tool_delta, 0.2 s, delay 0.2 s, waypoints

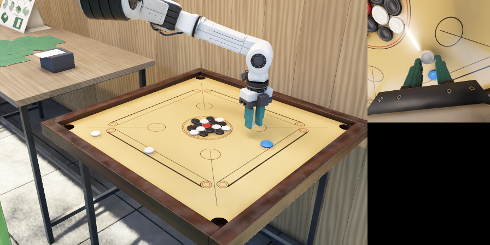R 231 575 1116, 0 100 0, 89 -1 46, 30. Base. Camera 626, 0 46 89, 100 0 0

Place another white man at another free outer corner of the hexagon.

R535404511501500517496 B500500500
